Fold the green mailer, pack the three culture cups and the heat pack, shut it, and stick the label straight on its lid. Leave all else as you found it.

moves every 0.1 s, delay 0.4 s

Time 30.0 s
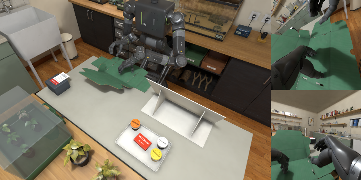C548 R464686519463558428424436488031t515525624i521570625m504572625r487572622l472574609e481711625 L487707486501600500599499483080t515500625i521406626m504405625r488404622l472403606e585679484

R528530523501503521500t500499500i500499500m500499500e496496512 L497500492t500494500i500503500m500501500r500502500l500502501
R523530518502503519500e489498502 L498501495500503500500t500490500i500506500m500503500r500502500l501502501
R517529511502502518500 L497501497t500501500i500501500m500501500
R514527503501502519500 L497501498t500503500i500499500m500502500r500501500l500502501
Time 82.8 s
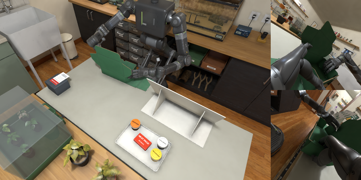C548 R451705508509599493585488449024t516532623i521570624m504571624r488571621l472569609e429677594 L497689480417508556556522580096t515536606i521371607m504369608r482371606l469376585e609703520

L502500495498505501500t500504498i500498500m500500501l501500500
L502499496t500506498i501499501m500502503r500505504l501502502
L501500497499501501500t500506497i501499501m500502503l500502502
L501500497499501501500t500499501i500504503m500506505r500505504l500504504
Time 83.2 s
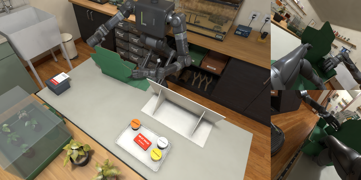C548 R451705508509599494585489449024t516532623i521570625m504571624r488571621l472569609e429677594 L498688478422508562562523575096t515526614i521378612m504374610r487374609l471381591e607702517

L500500497499502501500i500504503r500504503
L500500497499502501500t500496503i500504504m500504504r500506504l500504504
L500500497498502500500t500493504i500504503m500504503
Lt500497502i500505503m500505503
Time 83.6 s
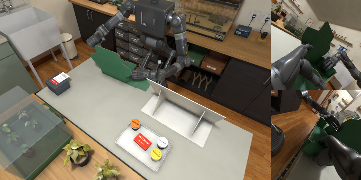C548 R451705508509599494585489449024t516532623i521570625m504571624r488571621l472569609e429677594 L499688477424508565564525572096t515528613i521378614m504376614r487379613l472383593e606702516

L500500499t500498501i500504502m500505503
Lt500499501
Lt500497502i500502501m500501500
Lt500490504i500506503m500503501
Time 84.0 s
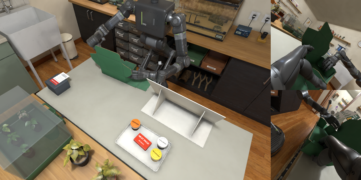C548 R451705508509599494585489449024t516532623i521570625m504571624r488571621l472569609e429677594 L499688476426509566566527570096t515523617i521383618m504382618r487385617l472388597e605702515

Lt500499500i500499500m499500500
Lt500493502i500504502m500503502
Lt500504498i500497499m500499500
hold
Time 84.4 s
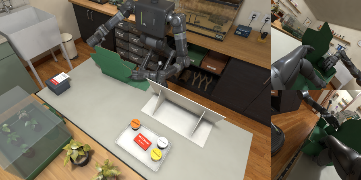C548 R451705508509599494585489449024t516532623i521570625m504571624r488571621l472569609e429677594 L499688476426509566566527570096t515521618i521386619m504386620r487386617l472388597e605702515

hold
L499501503499502501500
L500503505499503501500t500501500
L500504505
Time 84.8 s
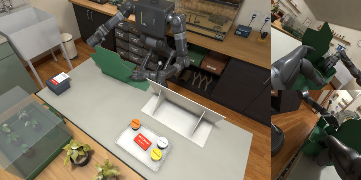C548 R451705508509599494585489449024t516532623i521570625m504571624r488571621l472569609e429677594 L499688476426509566566527570096t515518619i521387620m504387621r487386617l472388597e605702515

L500505503501501499500
L500506502502501499500
L500506501503501498500
L500506501503500498500
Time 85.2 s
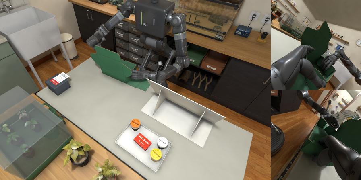C548 R451705508509599494585489449024t516532623i521570625m504571624r488571621l472569609e429677594 L500689477427509568567529568096t515520619i521386620m504386621r487386617l472388597e604702515

L499505500503500498500
L499504501503500498500
R498506501 L500504501503500498500r496502501
L501505502503500497500
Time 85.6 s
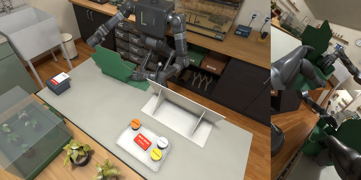C548 R451705508509599494585489449024t516532623i521570625m504571624r488571621l472569609e429677594 L500691478428508569568526568096t515520619i521386620m504386621r491384617l472388597e605702515

L502505503504500497500r495503501
L502505505
L503505506504500498500r493503501
hold
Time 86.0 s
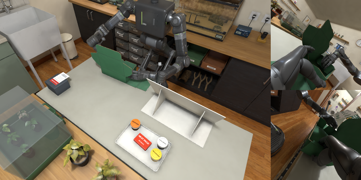C548 R451705508509599494585489449024t516532623i521570625m504571624r488571621l472569609e429677594 L500691478428508569568525569096t515520619i521386620m505386621r492384617l472388597e605702516

Lr492502502
Lr492504502
Lr491504503
Lr491505503
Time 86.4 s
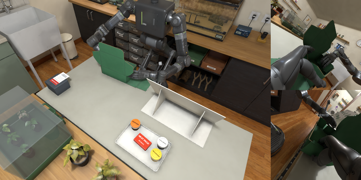C548 R451705508509599494585489449024t516532623i521570625m504571624r488571621l472569609e429677594 L501691480428507569568523569096t515520619i521386620m505386621r492385616l472388597e607702517

L499505501503498497500r490505503
R499504501501501500500 L498505503503496497500r490506502
R499503501 L497506504503493498500r490507502
L496506504503492498500r489507502
R499502501501500500500t501514495i499492498m500496499r500498500 L496506505503491498500r489507503
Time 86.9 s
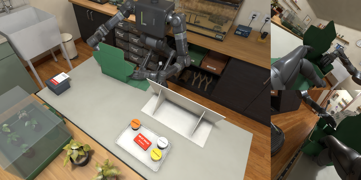C548 R451705508509599494585489449024t516532623i521570625m504571624r488571621l472569609e429677594 L501691480428507569568524569096t515520619i521386620m504386621r491383617l472388597e607702517

Rt501500500i500499500m500499500r500499500 L495506505503489498500e510501512
R500502500t500499500i500501500m500501500r500501500l500501500 L495507506503489498500r489507503e510501513
R501502500500501499500t500499500i500501500m500501500r500502500l500502500 L496507505503491498500
R502501499t500499500i500502500m500502500r500502500l500503500 L498506504504494498500r489508503
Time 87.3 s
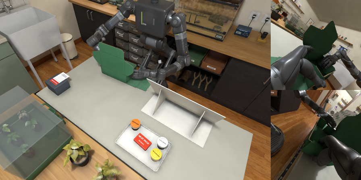C548 R451705508510599494585488448024t516532623i521570625m504571624r488571621l472569609e429677594 L500691481421507561561524576096t515520619i521386620m504386621r489384616l472388597e609704522

R502500499i500502500m500502500r500502500l500503500
R503499498m500502500r500502500 L500507501504499498500r489509503
Rt501501499 Lr490509503
Rl500501500 L500507499
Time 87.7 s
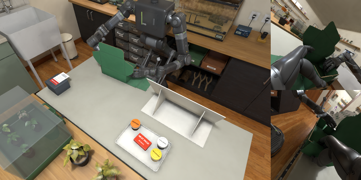C548 R451705507511599493585487448030t515528623i521573625m504573624r488573622l472570609e429677594 L498691482415507552552525582096t515520619i521386620m504386621r488384617l472388597e610705525

Rt501503499r500499500 Lr490509503
Rt500497501i500502501m500499501l500503500 L499506498504500498500
Rt500500501i500500501m500501501r500496500l501500500 L499506497503500499500
Rt500504500i500497500m500499500l500499500 L498506496
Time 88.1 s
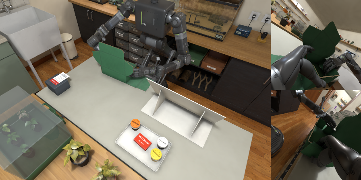C548 R452705507511599494584487448035t515525623i521575625m504575624r488575622l472573609e429677594 L497691482414507550550526582096t515520619i521386620m504386621r488385617l472388597e610705526

Rt501509498i500495499r500499500 L499506496503500499500
Rt501506499i500497499r500499500 L499506497r490504501
Rm500499500l500499500 Lr490502501
Rt500502500 Lr490501500
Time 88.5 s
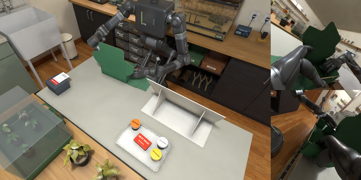C548 R452705507511599493584487448037t515524624i521575626m504576625r488573622l473574609e429677594 L497690481414507550550527582096t515520619i521386620m504386621r487389618l472388597e609705526

Rt500501500i499500500 Lr491500500
Rm500501500 Lr491499500
Rt499500500i500501500 Lr491498499
Lt500499500
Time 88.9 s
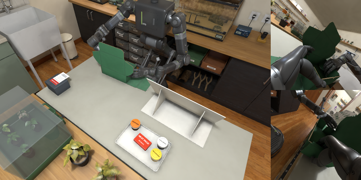C548 R452705507511599494584487448033t515525624i521573625m504574625r488573622l472572609e429677594 L497690481414507550550527582096t515520618i521386620m504386621r487390619l472388597e609705526

L499506498r491498499
L499506497502499499500
L499505495500500500500t499499501r491499499
L499505495500500500500
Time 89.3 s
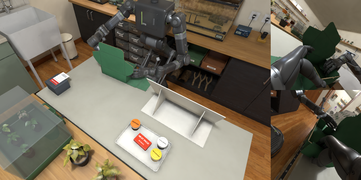C548 R452705507511599493584487448036t515524624i521574625m504575625r488573622l473572609e429677594 L497690481414507550550527582096t515520618i521386620m504386621r487388618l472388597e609705526

L498504495501500500500
Rt500501500 Lr492501500
L499504497502500499500r493501501
hold
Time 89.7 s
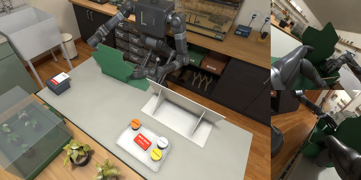C548 R452705507511599493584487448036t515524624i521574625m504575625r488573622l473572609e429677594 L497690480414507550550530581096t516521619i521386620m504386621r486385617l472388597e607706526

Lr494501501
Lt498498500
hold
Lr495502500
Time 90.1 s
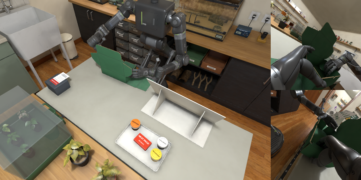C548 R452705507511599493584487448036t515523624i521574625m504575625r488573622l473572609e429677594 L496690480414507550550531581096t516520619i521386620m504386621r486385617l472388597e607706526

R499501500500500499500t501509498i500496500m500498500r500498500
R498501500499500499500t502520495i500490499m500495499r500497499
R497502500499500498500t503531489i499484497m500491498r500495499 Lr495501500
R497501500499500498500t503530489i499484496r500495499 L500504499
R498500500499500498500t501523490i499485495m500492498l500498500 Lr496502501
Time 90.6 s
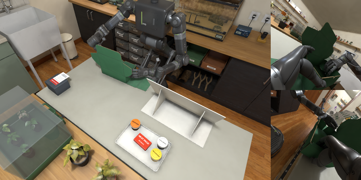C548 R452705507511599493584487448036t515524624i521574625m504575625r488573622l473572609e429677594 L496690480414507550550530581096t515519619i521386620m504386621r486385617l472388597e607706526

R499499500498500498500t501514494i500487496m500494499r500497500l500497500 Lt500501500r496503502
R499499500498500497500t501514494i500486495m500495499r500497500
R498499501498500496500t501515494i500485495m500496500l500497500 Lr497504502
R498498501498500496500t501517493i499485495m500495499r500497500l501497500e498499504 Lt501500500
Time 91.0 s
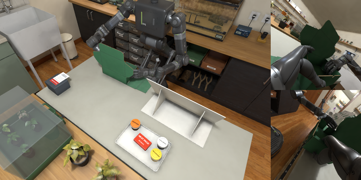C548 R451706507513599492584485448005t517544619i520563623m504566623r488567621l472572609e429678595 L496691480414507550550530581096t514519619i521386620m504386621r486384616l472388597e607706526

R498498502t501518492i499484495
R498498501498501498500t501519491m500495498r500497500
Rt501520491i500484494r500497499
R499499500498501497500m501495498 Lr496504501
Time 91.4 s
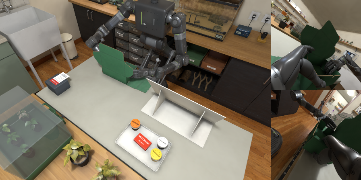C548 R451706507517598490584480449004t516543620i521561624m504562623r488564621l472570609e429678596 L496691479414507550550530582096t514520619i521386620m504386621r487385617l472388597e607706526

Rr500497499l500498500
Rm501495498r500498500
Lr497503502
R500500500500501500500
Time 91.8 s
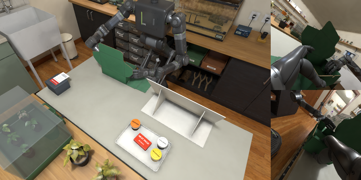C548 R450706508518598489584479449004t516542621i520561624m504561623r487562621l473569609e429678597 L496691479414507550550530582096t515520619i521386620m504386621r487385617l472388597e607706526

R501501500501501502500m500495498r501497499l500498500
R501503500502501503500
R501503500502500503500
R501505500502500503500t500520491m500494498l500498499
R502506500503500504500
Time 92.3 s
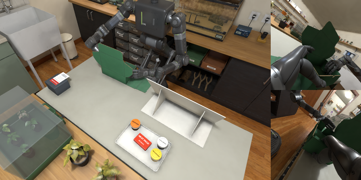C548 R450706508518598489584479449004t516542621i521560624m505561623r487561621l473569609e429678596 L496691479414507550550530582096t515520619i521386620m504386621r487385617l472388597e606706526

R502507500503500505500
R502508500504500506500 Lr497503501
R501509500504500505500
hold
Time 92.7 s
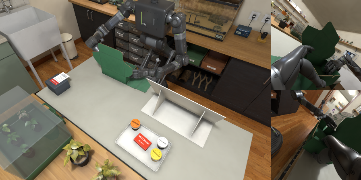C548 R450707508514599491584484449003t516542621i521561624m504561623r488561621l473566609e429677595 L496691480414507550550530582096t515520619i521386620m504386621r487386618l472388597e606706526

hold
R501510500503501502500 Lr497502500
R501510500504501504500t500519492m500494497
R502511500505501506500t503524488i500487495m500495499
